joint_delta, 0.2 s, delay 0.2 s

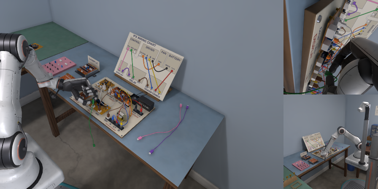R joints -47 45 105 -107 100 39, 549 138 885, 0 -96 -27, 100 0 -1, 0, tips 25 51 155, 26 80 156, 9 64 88, -14 62 79, -31 59 72. Torso joints 502. Base. Camera 25 -544 1719, 62 42 -66, 63 -77 11

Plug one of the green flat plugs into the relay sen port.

R500518495500494516500t500505498i501494497m500500500r500500500l500500500 B500500500
